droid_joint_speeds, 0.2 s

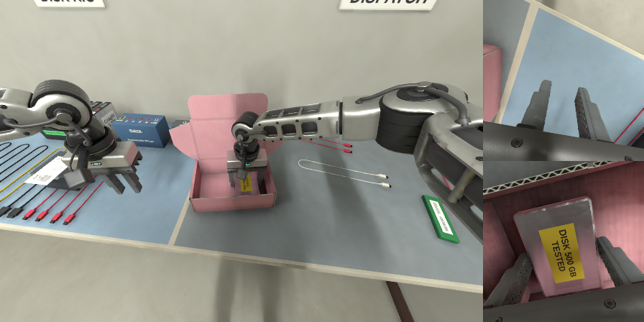R joints 89 10 -111 77 -86 70 -118, 471 -15 39, 0 0 -100, -8 100 0, 78. L joints 104 67 -107 122 -88 84 -121, 367 268 150, 1 0 -100, -8 100 0, 30. Torso joints 457. Base. Head 0 45. Camera 122 0 483, 71 0 -71, 0 -100 0

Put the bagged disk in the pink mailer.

[-0.14, -0.05, -0.06, -0.10, -0.09, -0.11, -0.01, 0.35, 0.00, 0.00, 0.00, 0.00, 0.00, 0.00, 0.00, 0.73, 0.000, 0.000, 0.000, 0.00, 0.00, 0.00]
